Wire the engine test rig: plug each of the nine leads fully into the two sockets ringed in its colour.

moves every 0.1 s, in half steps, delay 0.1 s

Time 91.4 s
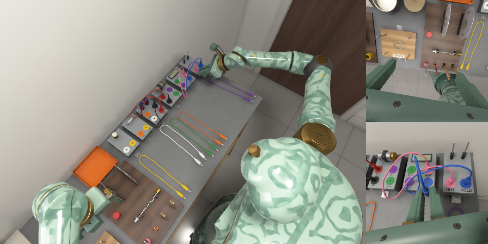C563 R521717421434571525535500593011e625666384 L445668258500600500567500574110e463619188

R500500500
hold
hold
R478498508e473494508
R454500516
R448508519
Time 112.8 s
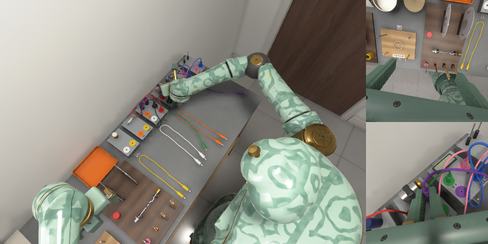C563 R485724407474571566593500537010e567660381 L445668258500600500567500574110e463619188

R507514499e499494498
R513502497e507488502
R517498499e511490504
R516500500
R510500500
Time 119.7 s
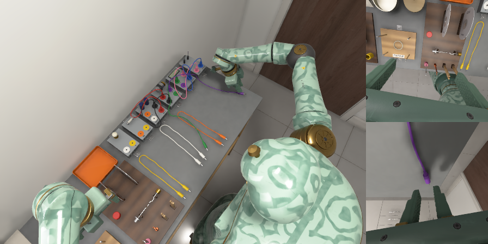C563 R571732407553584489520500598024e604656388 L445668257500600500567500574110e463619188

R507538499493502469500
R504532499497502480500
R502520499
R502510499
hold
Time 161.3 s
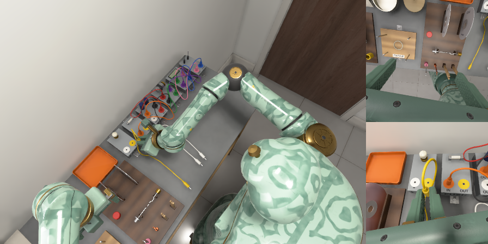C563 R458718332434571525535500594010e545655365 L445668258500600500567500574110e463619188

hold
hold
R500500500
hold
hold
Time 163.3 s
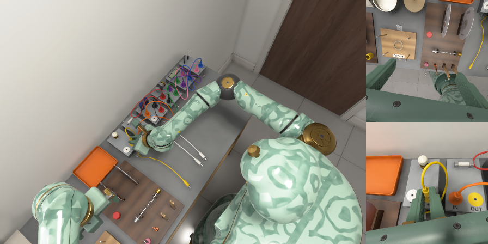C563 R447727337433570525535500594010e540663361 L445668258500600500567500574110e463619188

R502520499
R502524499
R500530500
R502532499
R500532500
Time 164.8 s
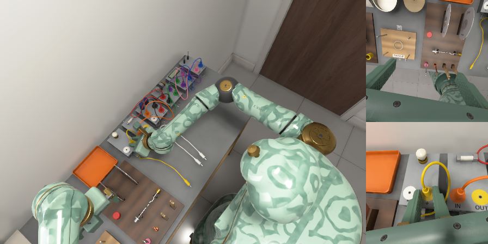C563 R447731336434571525535500594020e540667361 L445668258500600500567500574110e463619188

hold
R503496500
R515482496
R528468490
R545464482
R553470480
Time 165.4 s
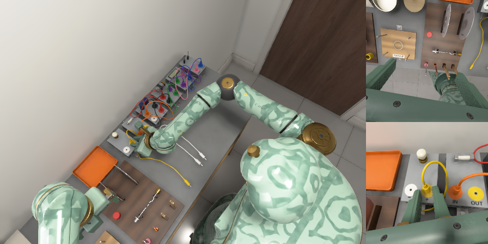C563 R450728335433570525535500594020e542664362 L445668258500600500567500574110e463619188

R536484487e510476510
R512496496
hold
hold
R519478492493506485503
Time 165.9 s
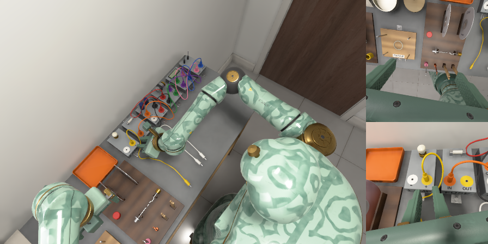C563 R457724333433570525535500594020e544659365 L445668258500600500567500574110e463619188

R541456480487512472500
R553454467484516461500
R563464460481518457500
R569476452478518456500
R573488447476518458500
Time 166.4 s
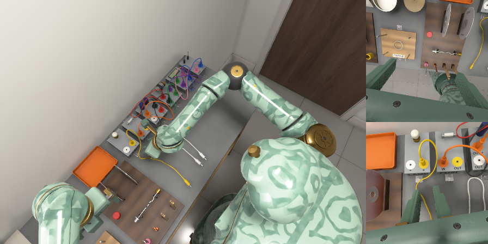C563 R470715325461589521547500588023e543648362 L445668257500600500567500574110e463619188

R574502445475518459500
R573512444475518459500
R572520442472518459500
R569528445470518460500
R564534446470518463500
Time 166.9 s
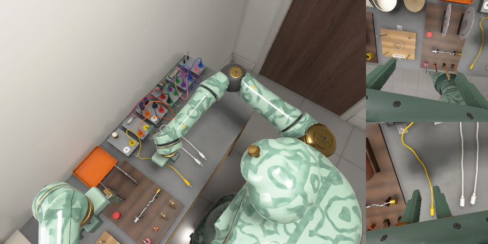C563 R487717312495600504560500580023e541650360 L445668258500600500567500574110e463619188

R558538451468518464500
R549540458467518465500
R540540463468518467500
R528534475473516473500
R516524485479510481500
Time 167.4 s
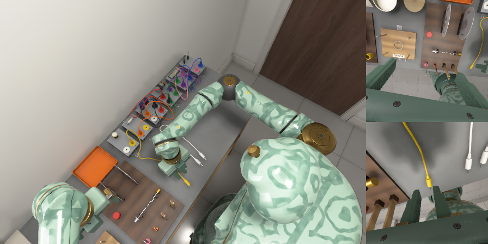C563 R501727299526593472573500569023e541667362 L445668258500600500567500574110e463619188

R507512492488506489500
R503504497
hold
hold
R511514494488498492500
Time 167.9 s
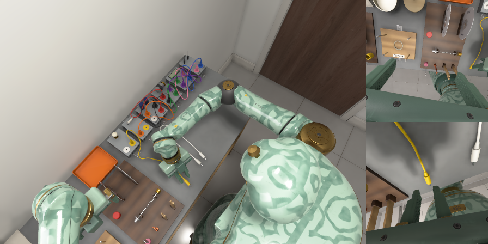C563 R503731297533586462576500565023e542673363 L445668258500600500567500574110e463619188

R517530489478496482500
R515538490475496479500
R511538494477496480500
R506530498484498487500
R502522499
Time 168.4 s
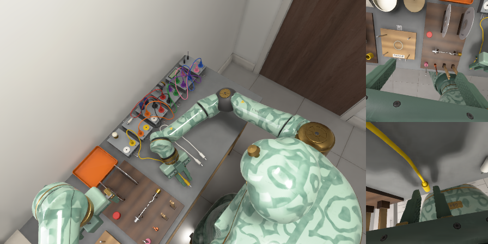C563 R506739295547572448574500567023e542682360 L445668258500600500567500574110e463619188

R500512500
hold
R500504500501498502476
hold
hold
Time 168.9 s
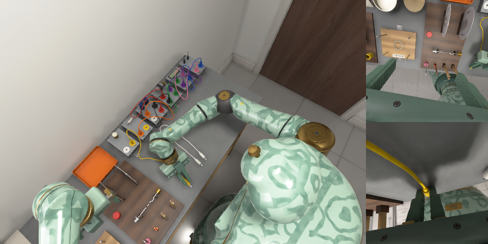C563 R506741296548571448573500568010e542684359 L445668258500600500567500574110e463619188

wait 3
R498486501509498508500
R495468504518494519500
R490448513526490526500
R483440527528488529500
R476438540529486533500
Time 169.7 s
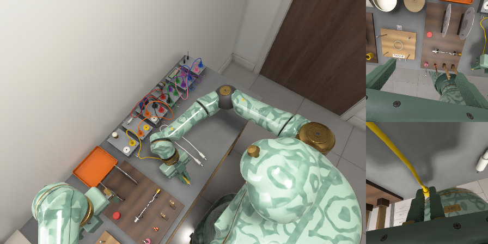C563 R505734297541581459570500571010e541676361 L445668258500600500567500574110e463619188

R470442552529486533500
R468446562529488533500
R463450568528488534500
R459454574526486536500
R456460576527486537500
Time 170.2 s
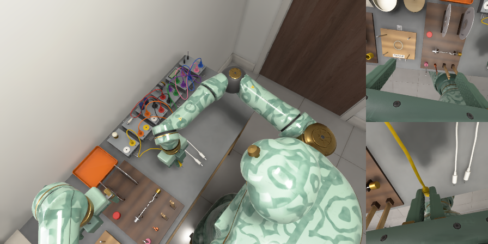C563 R497719312515598488561501579010e544655365 L445668258500600500567500574110e463619188

R456468579527488537500
R454474580526488538500
R453482576523486538500
R456490573523486538500
R459498567523488541500
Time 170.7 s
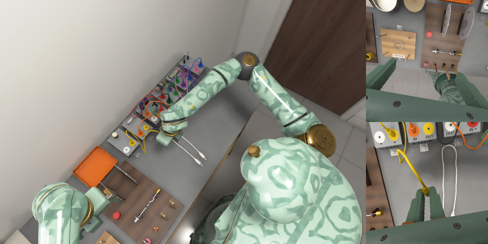C563 R484711334480597511550500587010e553646370 L445668258500600500567500574110e463619188

R459506561521488542500
R462518551518486542500
R469526541517486540500
R477530526515490534500
R486526511510492525500
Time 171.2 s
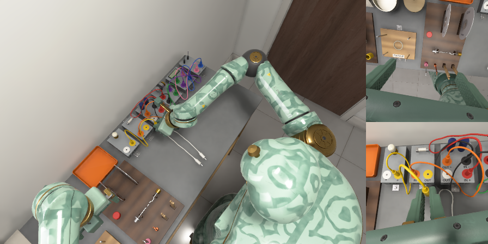C563 R473714350444579523538500592010e562653378 L445668258500600500567500574110e463619188

R494516502506496513500
hold
hold
hold
R476498509
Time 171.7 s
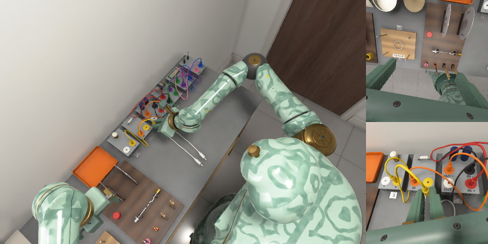C563 R471718351434571525535500594010e564658379 L445668258500600500567500574110e463619188

R454500516
R453510518
R460518514
R476526509500500503500
R491534502
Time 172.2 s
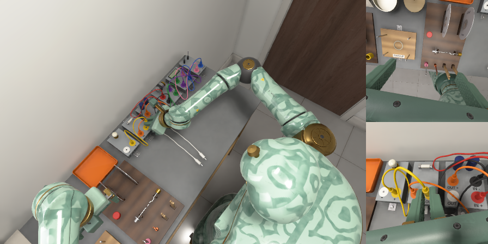C563 R462720355434571525535500594010e558661377 L445668258500600500567500574110e463619188

R498532501
R500526500
R502520499e499506498
R502518499
R502518499
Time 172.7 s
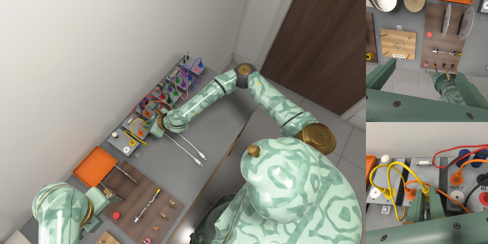C563 R460728355433570525535501594010e557666376 L445668258500600500567500574110e463619188

R502526499
R502530499
R502530499
R502526499
R502522499
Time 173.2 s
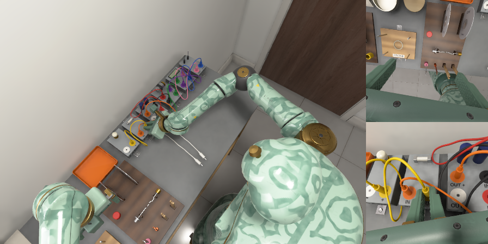C563 R460731355432569526536500593010e557670376 L445667257500600500567500574110e463619188

R502510499
R500500497
R500496497
hold
hold
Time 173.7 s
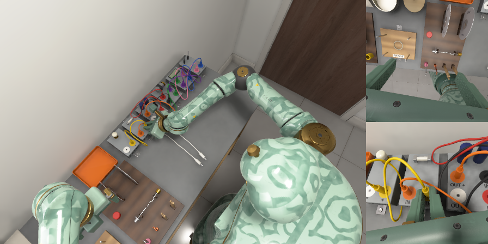C563 R460731355433570525536500593010e557669376 L445668258500600500567500574110e463619188

R500496497500498500500
hold
hold
R502496499500500500510
hold
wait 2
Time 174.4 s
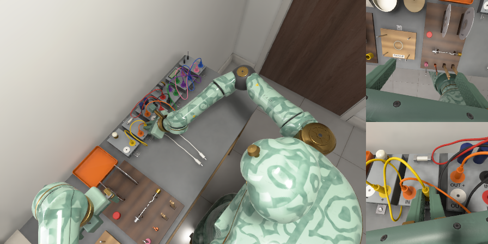C563 R460731355434571525535500594010e557669375 L445668258500600500567500574110e463619188

hold
hold
R504498499
R513484494
R525468490499502498503
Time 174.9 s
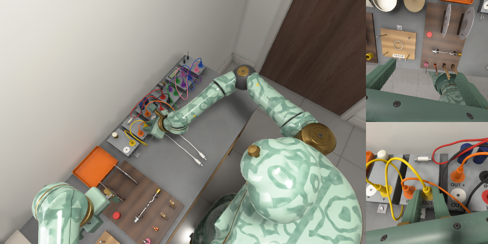C563 R461730355434570525535500594020e557668376 L445668258500600500567500574110e463619188

R537456486494506487500
R547452482487512472500e502432499
R561454474483516463500
R573460467481518457500
R582474462478518456500
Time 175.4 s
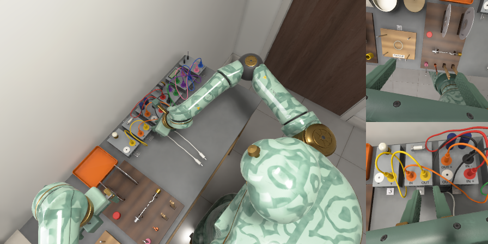C563 R476718349456587522546500589023e559652376 L445668257500600500567500574110e463619188

R588486460476518458500
R593498459475520459500
R591506457475520459500
R589516457472518459500
R587524458469518461500
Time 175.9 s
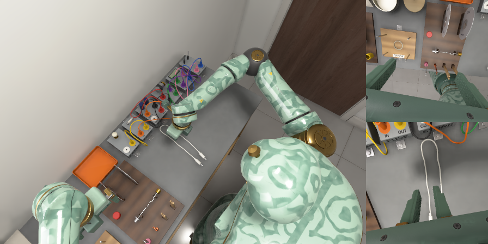C563 R498717339491599506559500580023e561649377 L445668258500600500567500574110e463619188

R581530460469520461500
R574534461467520462500
R562536466467518465500
R550538470467518468500
R534532478472516474500
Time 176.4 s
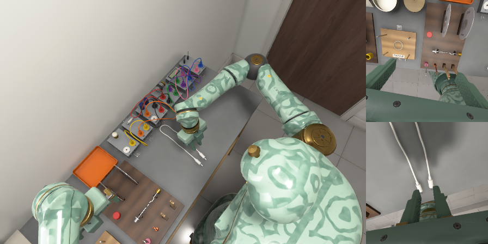C563 R517726329523594475573501569023e565659380 L445668258500600500567500574110e463619188

R519524485479510481500
R508512494488506489500
hold
hold
hold
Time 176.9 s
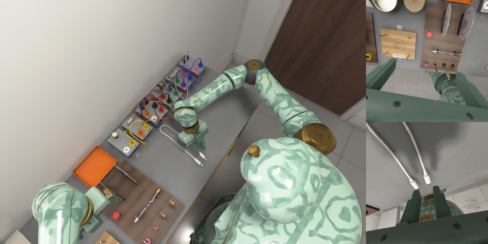C563 R520731326531587461578500563023e566667381 L445668258500600500567500574110e463619188

R508514494490498490500
R514530489478498482500
R511536491474498477500
R507536497475498479500
R503530497486498488500
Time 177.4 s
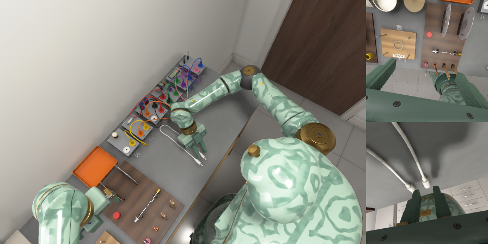C563 R522737325543575449577500564023e564673379 L445668258500600500567500574110e463619188

R503522497
R503510500500500500500
hold
R500502500
R500502500500500500476
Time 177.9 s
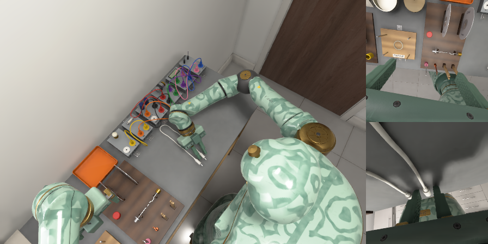C563 R523741325546571446576500565023e562677378 L445668257500600500567500574110e463619188

hold
hold
hold
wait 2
R498486501510496510500
R495466504519492518500
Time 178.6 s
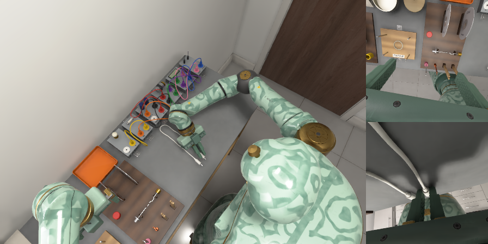C563 R523741325546571446576500565010e562678377 L445668258500600500567500574110e463619188

R486448508526488523500
R480440516530486527500
R469438525531486532500
R462440533529486533500
R457446539529486533500
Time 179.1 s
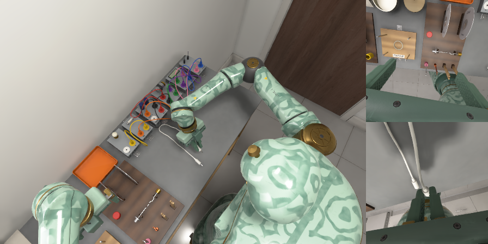C563 R517726330529592473568500574010e563663379 L445668258500600500567500574110e463619188

R451450544530486535500
R446456548529486536500
R446460551526486536500
R443468554526486536500
R443474554526486538500
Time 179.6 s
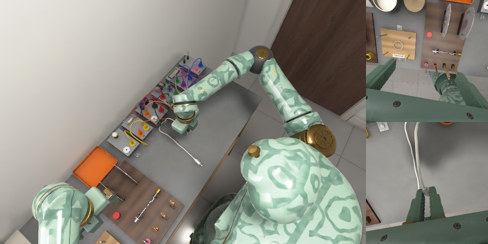C563 R503714343499600500557500582010e565649379 L445668258500600500567500574110e463619188

R443482554524486540500
R446490551524486540500
R448500547523486541500
R451510542520486541500
R458520537520486541500
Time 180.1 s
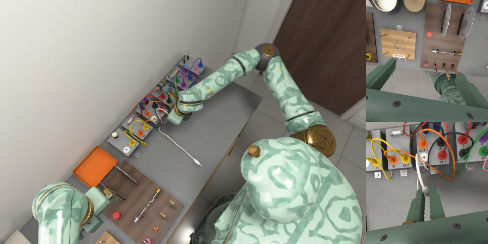C563 R487711356462590520546500589010e570648381 L445668258500600500567500574110e463619188

R464526529520486541500e527540517
R474528518515488534500e520538512
R485526510510490525500
R494516502504494515500
R500506500
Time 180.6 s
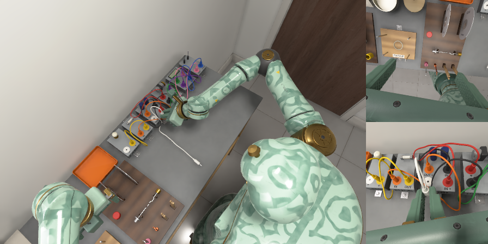C563 R480717362435572525535500594010e576658384 L445668258500600500567500574110e463619188

hold
hold
R478500510
R455502518
R450508517503500500500
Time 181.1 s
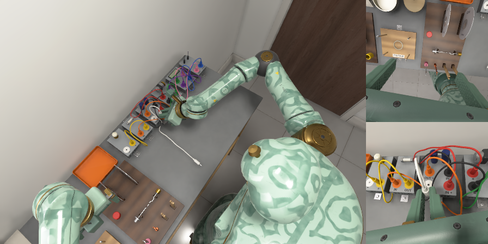C563 R476718364434571525535500594010e575660384 L445668258500600500567500574110e463619188

R458516515
R476528509
R493536503
R498536501
R501528502
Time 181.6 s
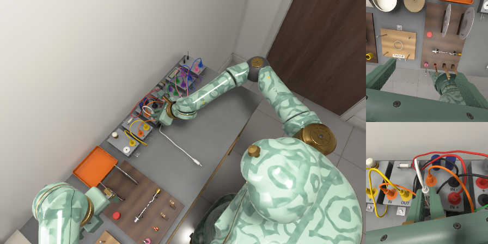C563 R468725367434570525535499594010e569665382 L445668258500600500567500574110e463619188

R507516499
R513504500
R516500500
R514500502
R508498501
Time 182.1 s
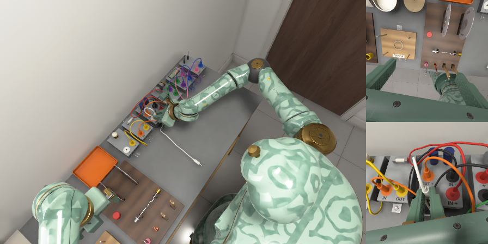C563 R471728367434570525535499594010e570668383 L445668258500600500567500574110e463619188

R502498499e497492500
R490496498
R480496498
R485502497
R494510499
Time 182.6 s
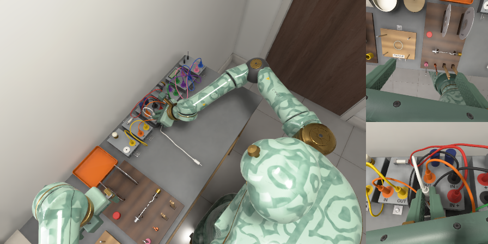C563 R469728367434571525535499594010e569667382 L445668258500600500567500574110e463619188

R500518500
R501524502
R501530502
R501532502
R501532502
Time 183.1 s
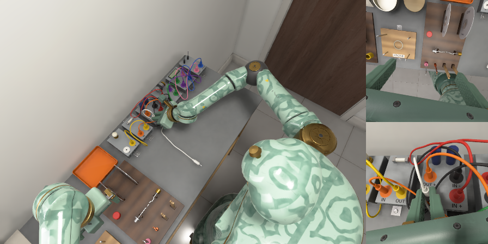C563 R468730367432569526535499594010e568670382 L445667257500600500567500574110e463619188

R501528502
R501512502
R501500502
R501496502
hold
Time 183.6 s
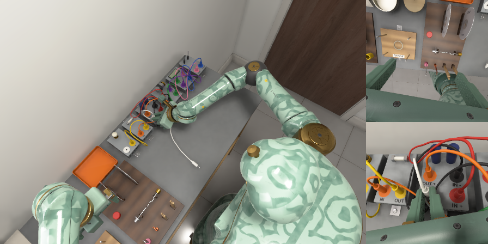C563 R468731367434570525535500594010e568670382 L445668258500600500567500574110e463619188

hold
hold
hold
hold
hold
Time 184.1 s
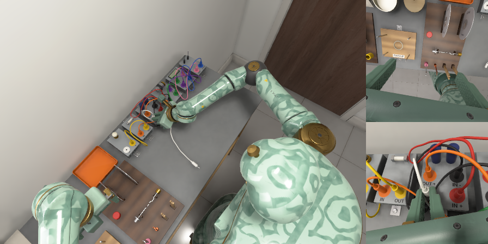C563 R468731367434571525535500594010e568670382 L445668258500600500567500574110e463619188

hold
R502498499500500500500
hold
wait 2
R502498499500500500510
hold
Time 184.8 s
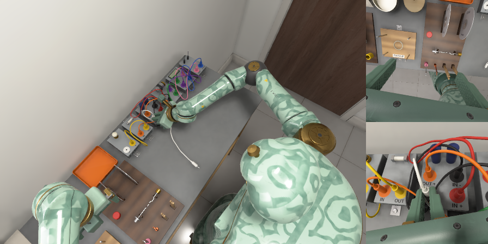C563 R468731367434571525535500594010e568670382 L445668258500600500567500574110e463619188

R503498500
R510486497
R524470491500502500503
R533456484497504490500
R540450476490506475500
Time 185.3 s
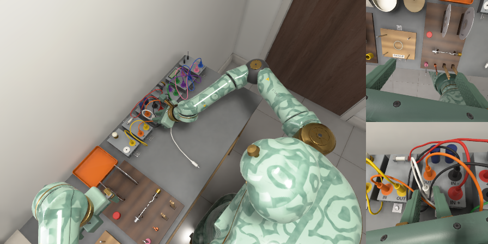C563 R472727365435572525536500593023e570665383 L445668258500600500567500574110e463619188

R547452462484510464500
R553460447482512458500
R560472434479510455500
R561482426479510455500e468454477
R561496420478512456500
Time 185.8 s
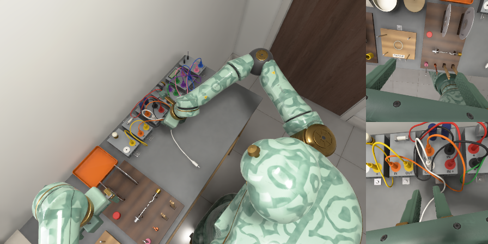C563 R484717354462590518543500590023e567653380 L445668258500600500567500574110e463619188

R560506416478512456500
R558514415475510456500
R556522416473510457500
R554530421475512459500
R549534427475512459500
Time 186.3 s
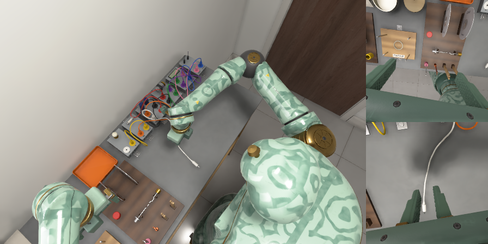C563 R501720330505600497553500585023e556653374 L445668258500600500567500574110e463619188

R541536436473512460500
R535538448473512463500
R527532463477510468500
R518524478480506475500
R510514490489504486500
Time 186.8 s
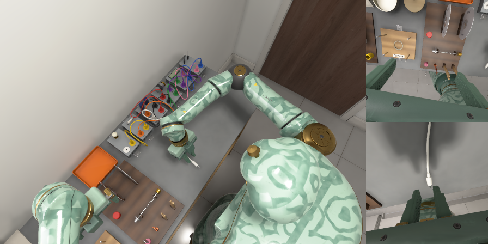C563 R510729317534590474561499579023e550663371 L445668258500600500567500574110e463619188

R503506497496502495500
R500500500
hold
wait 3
R501498502
hold
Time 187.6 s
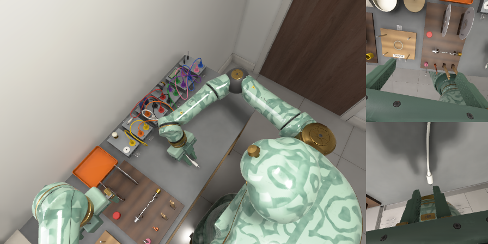C563 R511731316539587469562500578023e550666370 L445668258500600500567500574110e463619188

hold
R512514498491504489500
R520528497482506478500
R519536498477508475500
R510536500478508476500
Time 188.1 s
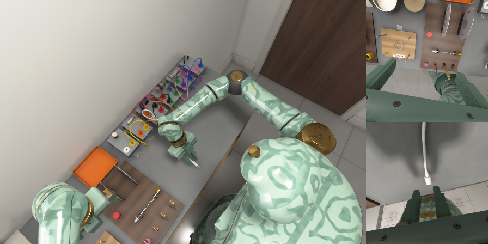C563 R513734316545581463564500577023e550670370 L445668257500600500567500574110e463619188

R506530501487504484500
R502520499
R502510499
hold
R503502500500500500476
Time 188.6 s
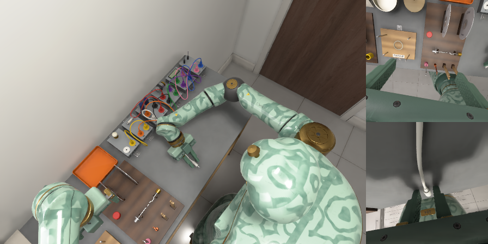C563 R515741316553571453567500574023e549677368 L445668258500600500567500574110e463619188

hold
hold
hold
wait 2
R497482500509498511500
R492462499519494521500
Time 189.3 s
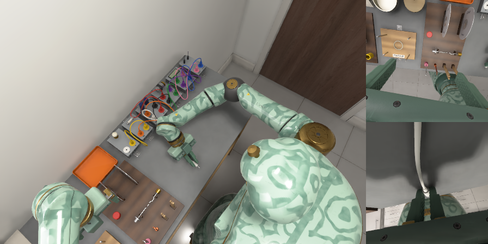C563 R515741316553571453567500574010e549677368 L445668257500600500567500574110e463619188

R477442500527492530500
R462432500529492536500
R446432503529492539500
R431436504530490540500
R420442505530490540500
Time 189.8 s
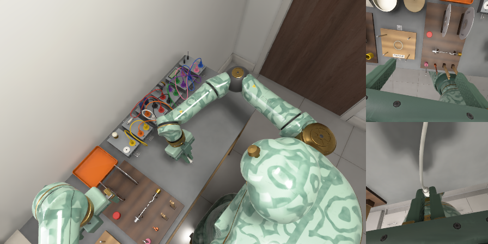C563 R504724316528593478561500579010e547657368 L445668258500600500567500574110e463619188

R411448507530492540500
R405456510529492543500
R405464510528490544500
R404472511527490543500
R405482512527492543500
